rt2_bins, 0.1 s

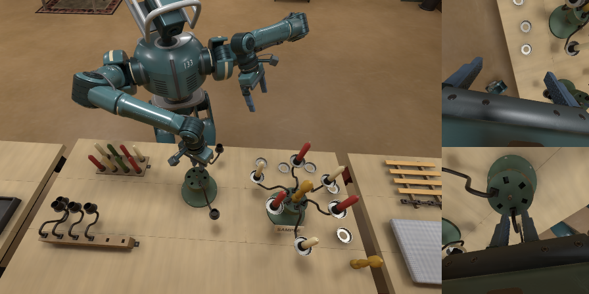R 480 13 185, 0 1 -100, -74 -67 0, 22. L 328 287 311, 30 30 -91, 72 -69 1, 110. Base. Camera 851 -12 846, -54 16 -83, 27 96 1

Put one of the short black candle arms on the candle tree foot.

0 133 107 127 128 128 135 177 128 128 128 128 128 128 0 128 128 128
